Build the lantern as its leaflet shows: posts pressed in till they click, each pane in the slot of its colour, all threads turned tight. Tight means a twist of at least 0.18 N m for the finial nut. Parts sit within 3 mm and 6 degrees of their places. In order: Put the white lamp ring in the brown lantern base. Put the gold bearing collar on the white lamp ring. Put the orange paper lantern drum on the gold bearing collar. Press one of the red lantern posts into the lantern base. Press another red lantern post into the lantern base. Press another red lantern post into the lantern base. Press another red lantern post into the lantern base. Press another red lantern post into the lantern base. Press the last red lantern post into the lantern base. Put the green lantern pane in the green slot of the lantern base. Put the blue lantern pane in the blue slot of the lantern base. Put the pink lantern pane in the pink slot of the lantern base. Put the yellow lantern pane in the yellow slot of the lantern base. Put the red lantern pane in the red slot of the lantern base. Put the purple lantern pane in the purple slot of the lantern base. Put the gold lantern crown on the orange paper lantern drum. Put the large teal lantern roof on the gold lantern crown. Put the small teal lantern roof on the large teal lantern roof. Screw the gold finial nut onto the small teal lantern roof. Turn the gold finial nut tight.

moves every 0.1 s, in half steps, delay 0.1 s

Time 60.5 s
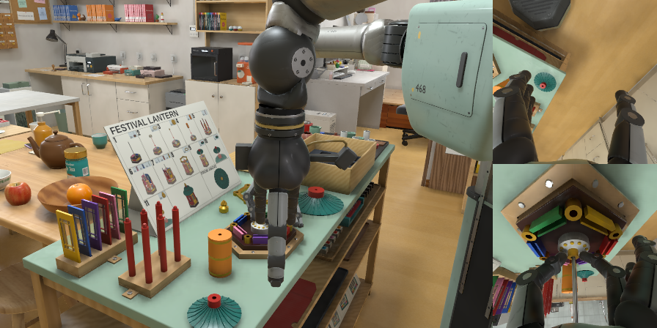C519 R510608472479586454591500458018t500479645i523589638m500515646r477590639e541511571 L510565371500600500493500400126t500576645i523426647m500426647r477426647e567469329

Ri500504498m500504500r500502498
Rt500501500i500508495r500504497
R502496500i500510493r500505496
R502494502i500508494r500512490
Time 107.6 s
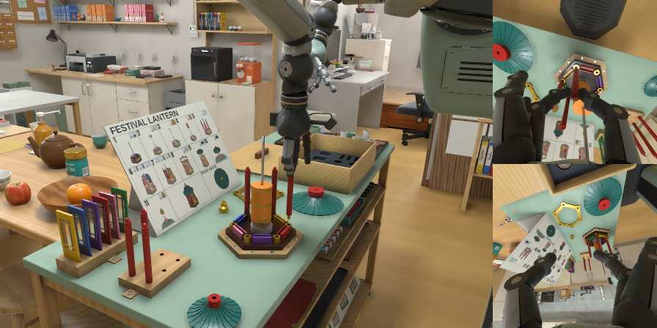C519 R541542564467587463575500434059t500461645i523602630m500537646r477602629e635472564 L527577473502600504466504406007t500513644i523422645m500488645r477420644e489472415

hold
L501498496
hold
hold
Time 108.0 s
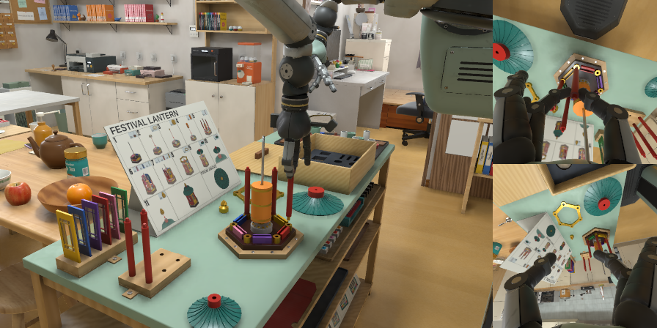C519 R541541564467587463575500434059t500461645i523602630m500537646r477602629e635472564 L527578474501600504467504406007t500513644i523422645m500488645r477420644e490473416

L500506497
L503514497
L503512497
L500506497501500499500
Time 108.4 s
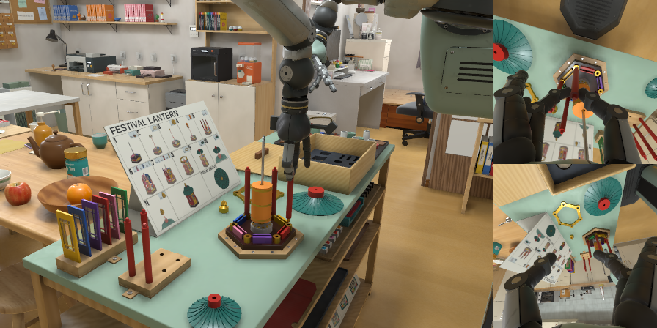C519 R541541564467587463575500434059t500461645i523602630m500537646r477602629e635472564 L527579473501600504467504406007t500513644i523422645m500488645r477420644e490474416

L500508497
L500510497
L501508496
hold
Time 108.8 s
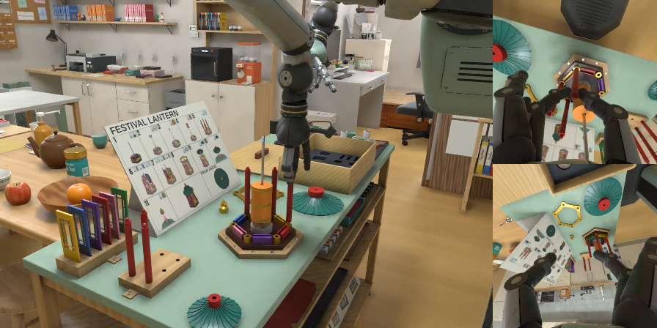C519 R541541564467587463575500434059t500461645i523602630m500537646r477602629e635472564 L527581473502600505467505406007t500513643i523422645m500488645r477420644e489476416

hold
hold
L500506497
L500514497
L501516499
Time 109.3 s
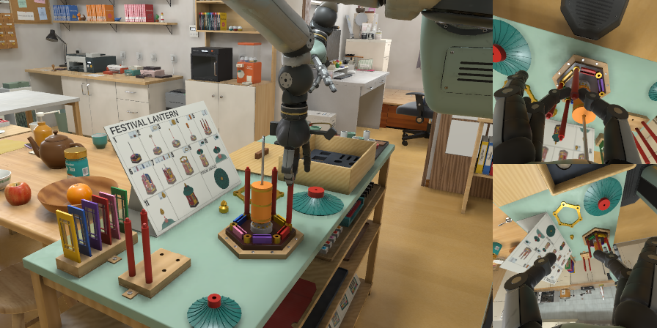C519 R541541564467587463575500434059t500461645i523602630m500537646r477602629e635472564 L527582473502600505467505406007t500513643i523422645m500488645r477420644e489476416

L503516497
L501516496
hold
L500508494
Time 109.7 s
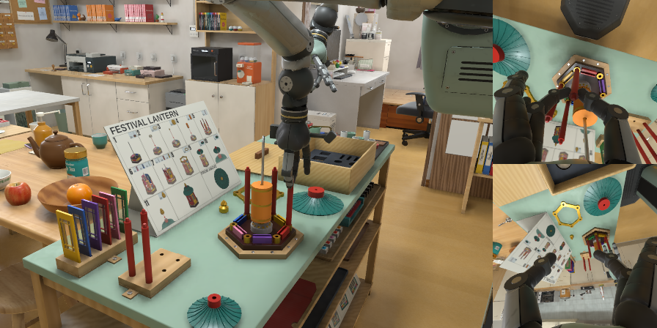C519 R541541564467587463575500434059t500461645i523602630m500537646r477602629e635471564 L528584474502600505467505406007t500512643i523422645m500488645r477420644e489478416

L501502496
L501496496
L501492496e503488503
L501490499e504488504
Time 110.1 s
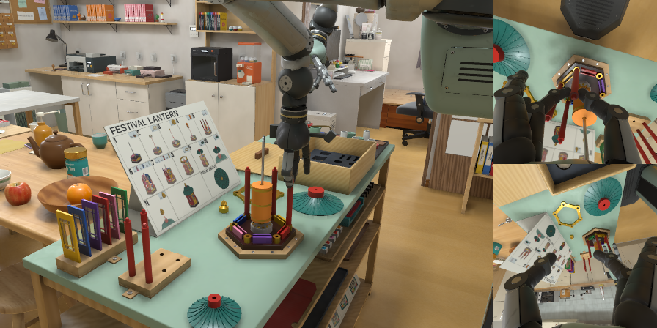C519 R541542564467587463575500434059t500461645i523602630m500537646r477602629e635472564 L527584474502600505467505406007t500512643i523422645m500488645r477420644e489477416

L501492499
L503494497
hold
hold
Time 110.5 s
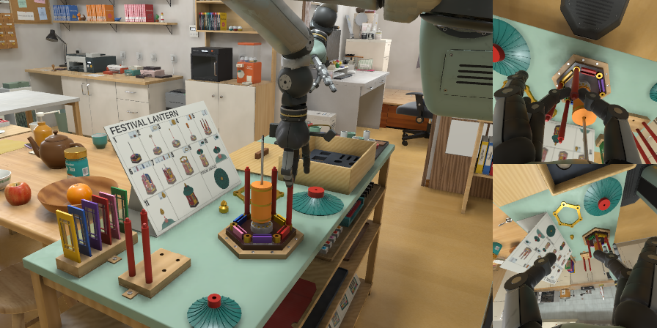C519 R541541564467587463575500434059t500461645i523602630m500537646r477602629e635472564 L527583473502600505467505406007t500513643i523422645m500488646r477420644e490476416

Lt500480491m500530483r500501500
L503498497500502500500t500493498m500511496
Lt500501500m500500501r500499500
L500498497m500499500r500499500
Lt500500499
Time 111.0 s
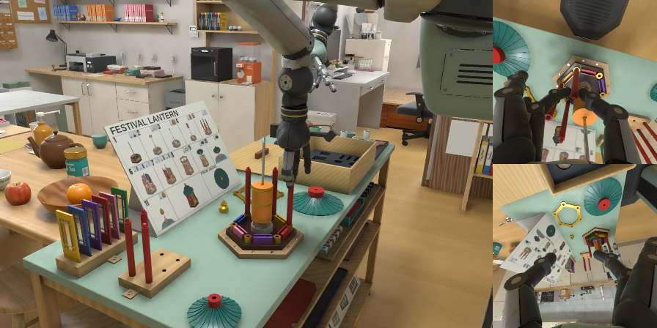C519 R541541564467587463575500434059t500461645i523602630m500537646r477602629e635472564 L528584473502600505466505406009t500514644i523422645m500488646r477421645e490476417

Lt500500499m500500499
Lt500502499m500498499
Lt500503499m500498499
Lm500498499
Lt500502500i500493496m500498500r500494496
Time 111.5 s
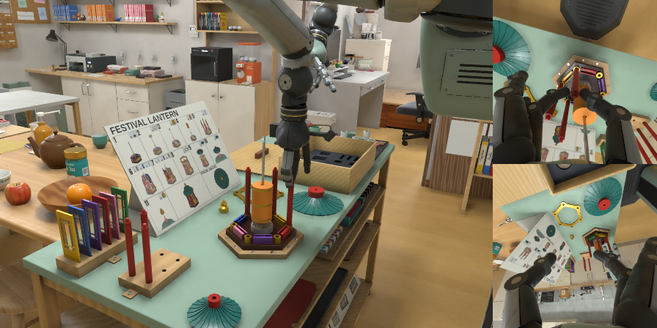C519 R541542564467587463575500434059t500461645i523602630m500537646r477602629e635472564 L527583473502600505466505406014t500516643i523422645m500485646r477419644e490476416

L501496496t500502501i500486492m500498501r500488493
L501490496i500486492m500498501r500484489
L501480499t500502502i500487491m500498501r500487491
L500470497t500502501i500488491r500490492
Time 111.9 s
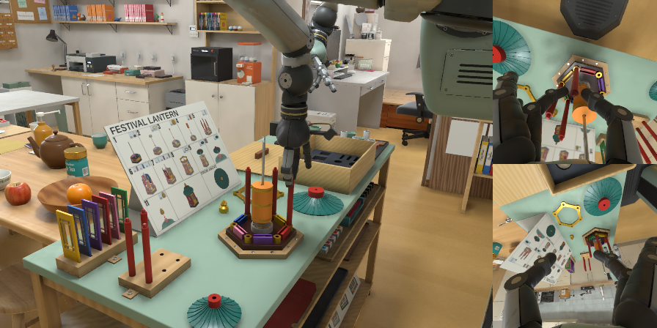C519 R541541564467587463575500434059t500461645i523602630m500537646r477602629e635472564 L528582473502600505466505406019t500519644i523409638m500482646r477407637e490476416

L494460489499506501500i500490492r500493494
L486454480499516501500m500499500r500495496
L472466463499534499500
L453482445499552499500i500498499
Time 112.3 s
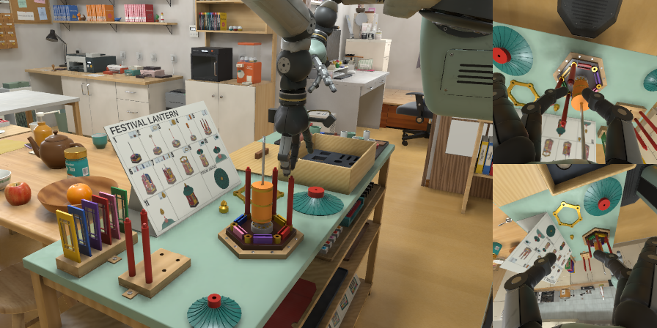C519 R541542564467587463575500434059t500461645i523602630m500537646r477602629e635472564 L525574471502600504458505410022t500520645i523399630m500481647r477398630e489470413

L431492434500566500500e479470431
L416496431499574501500e481468428
L401498435499576501500e486472429
L391500445499574501500
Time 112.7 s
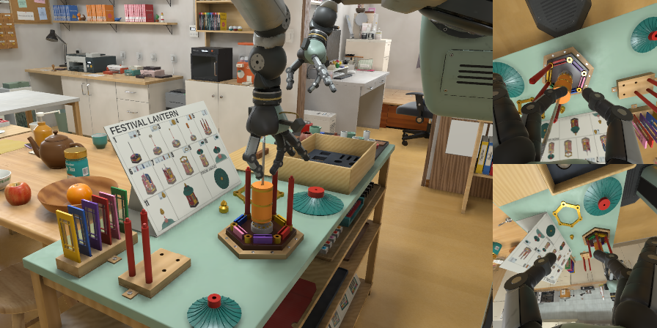C519 R541541564467587463575500434059t500461645i523602630m500537646r477602629e635472564 L512572458503600502423504436022t500521645i523397629m500481647r477398629e484463398

L380502451497572503500
L380502459497568503500
L377502462500566503500e493508465
L378502464500564503500e487528462
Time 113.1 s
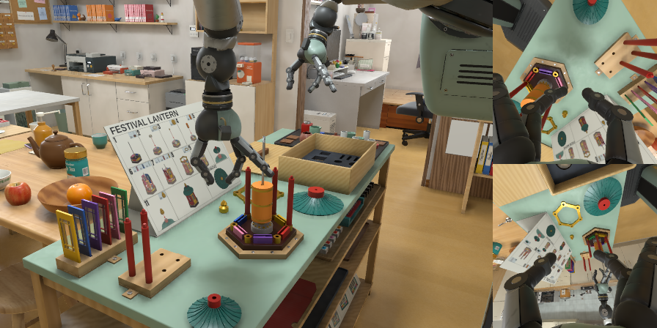C519 R541541564467587463575500434059t500461645i523602630m500537646r477602629e635472564 L483573447502600500400502491022t500521645i523397629m500481647r477398629e483460385

L383502465500560503500e489534472
L388500468500556503500e491530483
L407504472499550501500e493530496
L426508478499540501500e496522507
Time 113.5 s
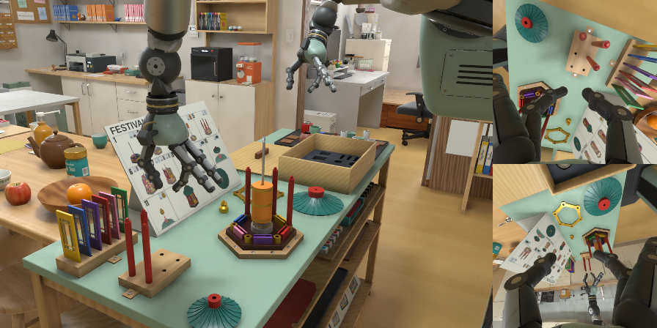C519 R541541564467587463575500434059t500461645i523602630m500537646r477602629e635472564 L458573440501600500406501534022t500521645i523397629m500481647r477398629e480465378

L455518486500526500500e497520511
L475522492501514501500e496528507
L492518494e496528504
L499510496e497520503
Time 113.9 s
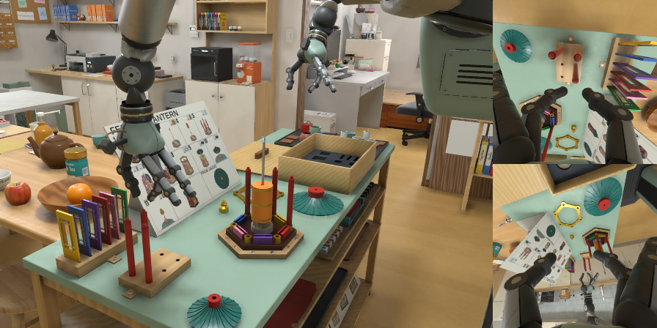C519 R541542564467587463575500434059t500461645i523602630m500537646r477602629e635472564 L449577437501600500413501549022t500521645i523397629m500481647r477398629e479470378

Le499512504
hold
hold
L501500499
hold
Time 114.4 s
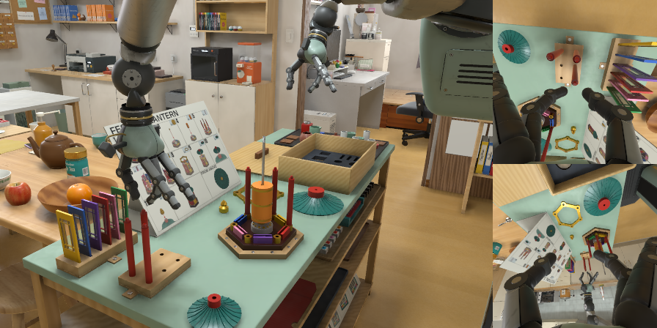C519 R541542564467587463575500434059t500461645i523602630m500537646r477602629e635472564 L449578437500600500413500549022t500521645i523397629m500481647r477398629e479473378

L501500499
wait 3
L501510496
L501520496500502500500
L501532496
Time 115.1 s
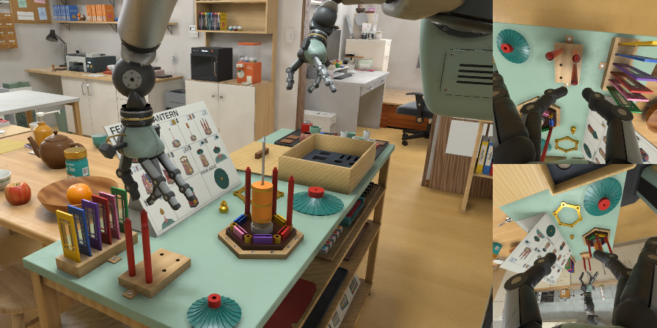C519 R541541564467587463575500434059t500461645i523602630m500537646r477602629e635472564 L449579437500600500413500549022t500521645i523397629m500481647r477398629e479473378

L501536496500500500500
L503534494
L500524494t500499500m500502500
L501512496t500496500m500505500
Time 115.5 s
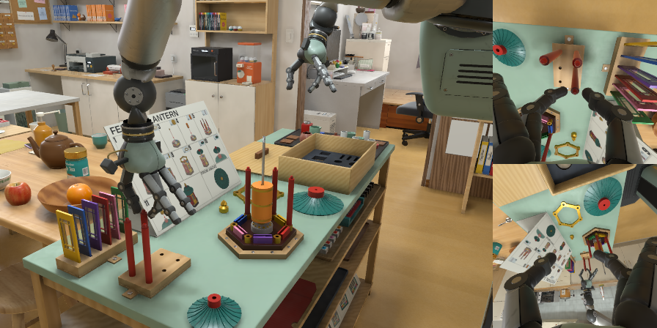C519 R541542564467587463575500434059t500461645i523602630m500537646r477602629e635472564 L449587437501600500413501550022t500521645i523397629m500481647r477398629e479478379

L501502496
Lt500496500m500505500
Lt500496500m500505500
Lt500496500m500505500
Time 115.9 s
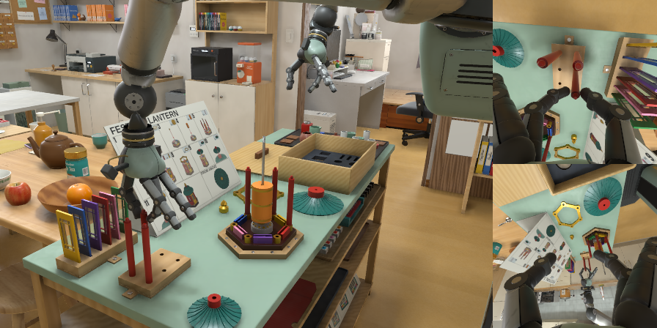C519 R541541564467587463575500434059t500461645i523602630m500537646r477602629e635472564 L449588437500600500413501550014t500517645i523397629m500485647r477398629e479479380

Lt500501500m500501500
Lt500490496i500502502m500516493r500502502
Lt500480490i500505504m500531482r500505504
Lt500472485i500506505m500539473r500506505
Li500506505r500506505
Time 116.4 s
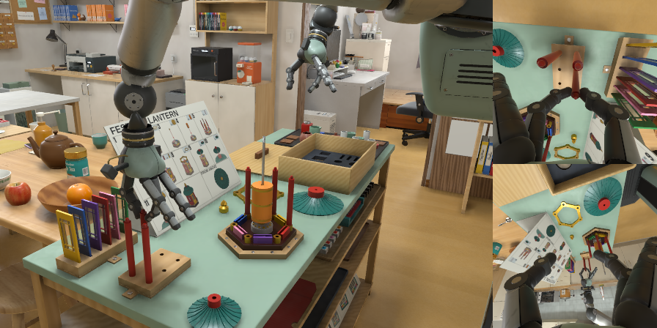C519 R541541564467587463575500434059t500461645i523602630m500537646r477602629e635472564 L449588437500600500413501550008t500515644i523401632m500489646r477401632e479479380

L503496497i500506505m500538474r500506505
L501490499i500506505r500506505
L500480497i500507505r500507505
L503470497
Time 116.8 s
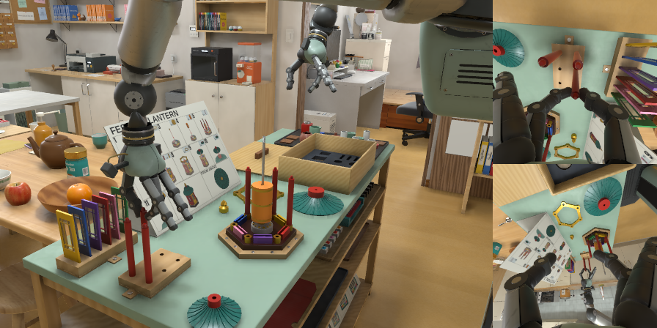C519 R541541564467587463575500434059t500461645i523602630m500537646r477602629e635472564 L449588437500600500413501550007t500514644i523406637m500489646r477406637e479478379

L508458503500504500500
L518452513500512500500i500503502r500502501
L540464528500526500500r500503501
L560482545499538499500
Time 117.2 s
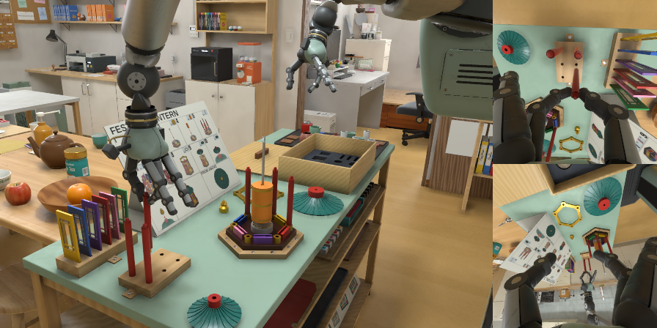C519 R541541564467587463575500434059t500461645i523602630m500537646r477602629e635472564 L451579439500600500417500555007t500514644i523412640m500489646r477412640e479474378

L577490559497550497500r500504502e510480558
L585490568497556497500r500506503
L595488575497562497500r500507503
L598488575497564497500
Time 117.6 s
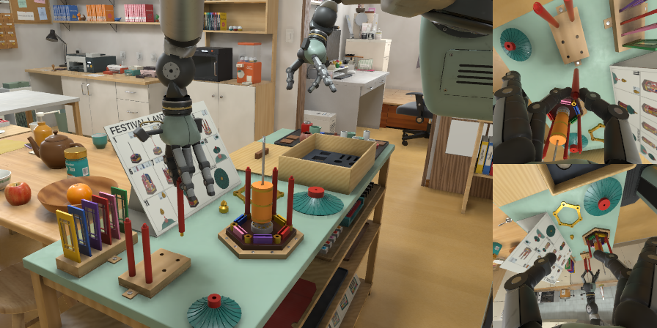C519 R541542564467587463575500434059t500461645i523602630m500537646r477602629e635472564 L468576453501600497444503583007t500514644i523413641m500489646r477417643e481469389

L594486570497560497500r500504502
L585486562497554497500
L571492554499546499500
L555500541500536500500
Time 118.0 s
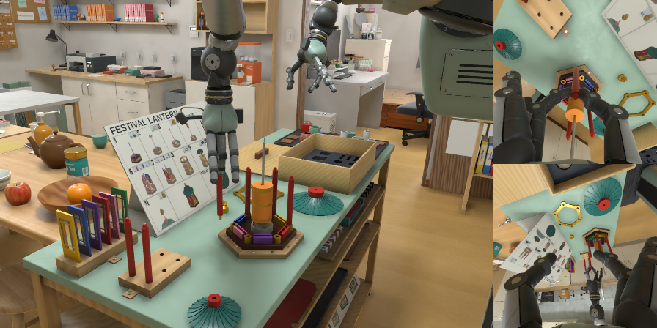C519 R541542564467587463575500434059t500461645i523602630m500537646r477602629e635472564 L487574469501600494485506599007t500514644i523413641m500489646r477422645e486466405

L535512524501522499500
L516520510501510499500
L506518500
L503510497
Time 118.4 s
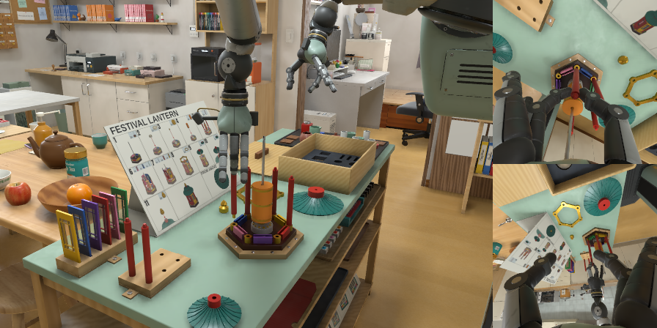C519 R541541564467587463575500434059t500461645i523602630m500537646r477602629e635472564 L494577474500600495500505600007t500514644i523413641m500489646r477422645e489467413

hold
hold
hold
L500498497
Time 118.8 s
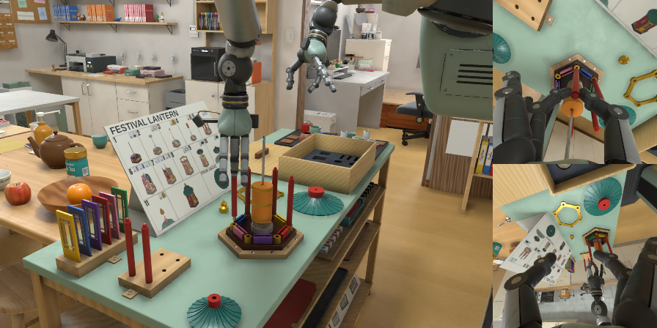C519 R541541564467587463575500434059t500461645i523602630m500537646r477602629e635472564 L494578474500600495499505600007t500514644i523413641m500489646r477422645e489468414

hold
L499498496500502500500
hold
L501496496
hold
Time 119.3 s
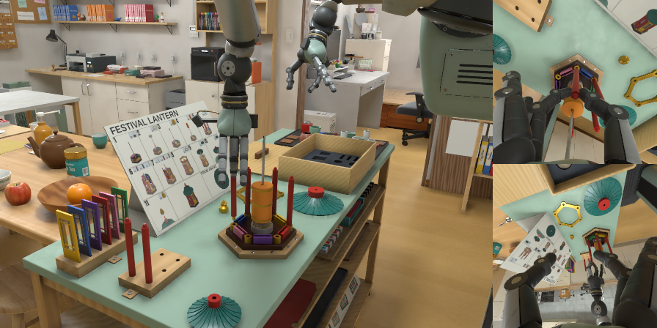C519 R541541564467587463575500434059t500461645i523602630m500537646r477602629e635472564 L494578474500600495500505600007t500514644i523413641m500489646r477422645e489468413

hold
L503508494503500503500
L506516494504500504500
L506512494
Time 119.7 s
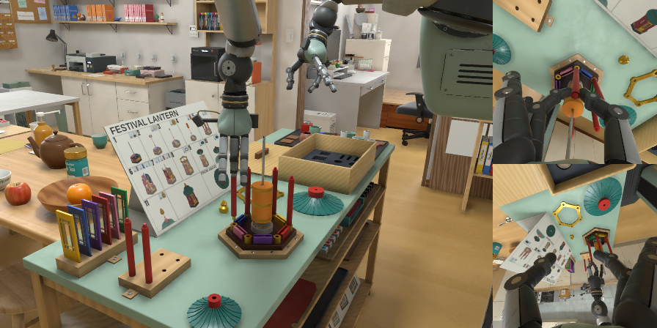C519 R541541564467587463575500434059t500461645i523602630m500537646r477602629e635472564 L494578474499600495500505600007t500514644i523413641m500489646r477422645e489468413

L501506496501500501500
L501508496
L501512496
hold
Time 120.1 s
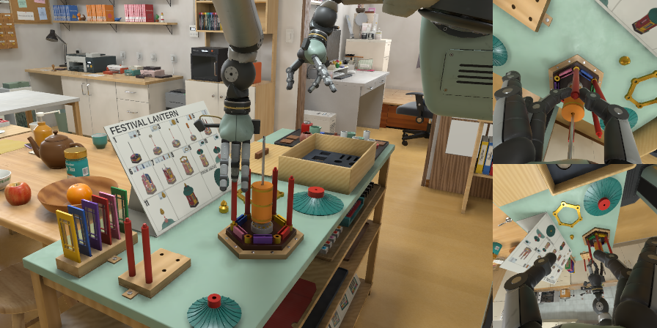C519 R541541564467587463575500434059t500461645i523602630m500537646r477602629e635472564 L494581473498600497500503600007t500514644i523413641m500489646r477422645e489470413

hold
hold
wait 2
L501506499
L501514499e504506510
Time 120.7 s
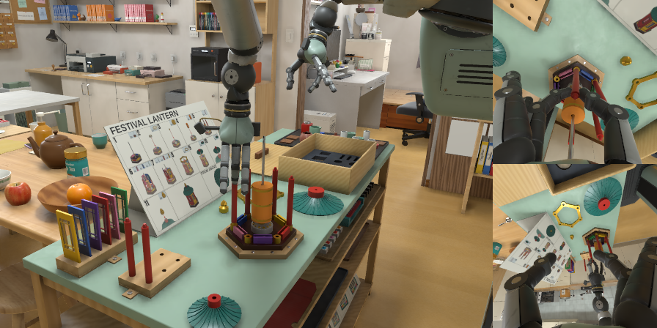C519 R541541564467587463575500434059t500461645i523602630m500537646r477602629e635472564 L494582473498600497500503600007t500514644i523413641m500489646r477422645e489470413

L501518496
L501516496
L501518496
L501514496
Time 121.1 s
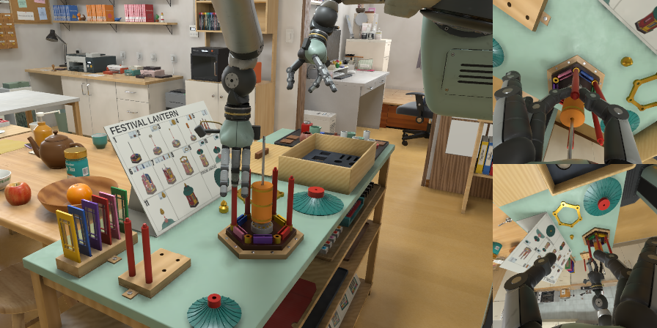C519 R541541564467587463575500434059t500461645i523602630m500537646r477602629e635472564 L494584474498600497500503600007t500513643i523413641m500489646r477422645e489471414

L501508496
L501502496
L501496496
L503492497
